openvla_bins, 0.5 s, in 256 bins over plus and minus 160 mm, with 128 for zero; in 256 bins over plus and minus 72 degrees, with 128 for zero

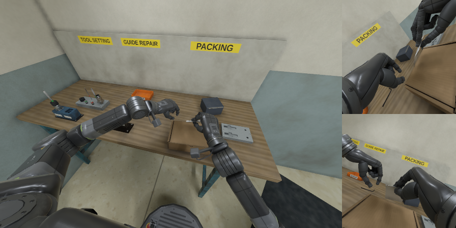R 112 31 531, -30 -7 95, 12 -99 -3, 0, tips 15 39 124, 24 49 125, 6 52 125, -10 43 56, -22 42 51. L 20 9 603, 35 49 80, -74 67 -9, 5, tips 15 -32 125, 15 -61 125, 6 -44 75, -10 -40 66, -21 -39 60. Base. Head 14 42. Camera 561, -1 -72 -69

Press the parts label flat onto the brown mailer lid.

128 129 128 128 128 128 1 129 128 128 128 128 128 128 128 128 128 128 128 128 128 128 130 129 129 128 128 128 15 128 128 128 128 128 128 128 128 128 128 128 128 128 128 128 128 128 128 128 128
